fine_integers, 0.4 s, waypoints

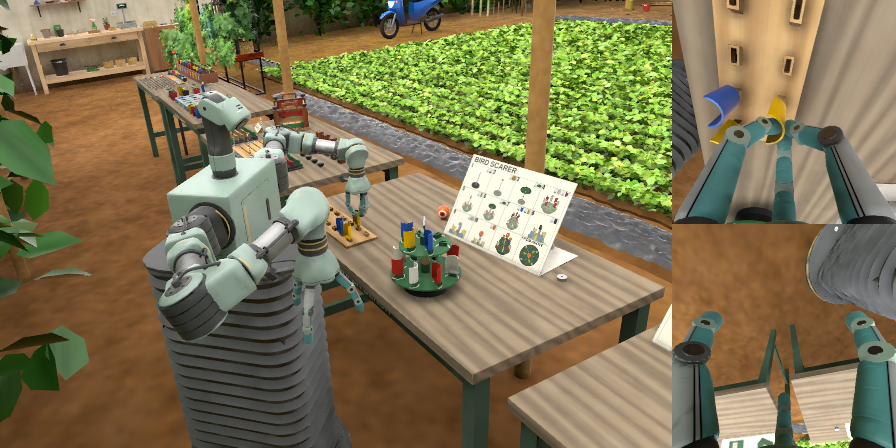R 368 -289 278, 1 0 -100, -1 100 0, 142, tips 0 -82 147, 71 41 147, -71 41 147. L 175 629 83, 0 0 -100, 8 100 0, 0, tips 0 6 145, 8 -5 146, -6 -3 146. Base. Camera 762 -1210 942, -32 85 -42, 95 31 -9
36822,-28941,27762,-136,31331,-38,14210,0,-8182,14668,7070,4081,14674,-7070,4080,14674,17513,62876,8311,-1245,-31358,63,0,0,643,14516,792,-476,14604,-574,-285,14558,0,0,0

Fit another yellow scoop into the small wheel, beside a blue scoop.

36810,-28939,27766,-137,31337,-33,14210,0,-8180,14669,7068,4079,14675,-7068,4079,14675,19531,61066,14042,-535,-31375,74,1629,0,-1117,13415,-1572,890,12784,1712,967,12767,-9,2,0
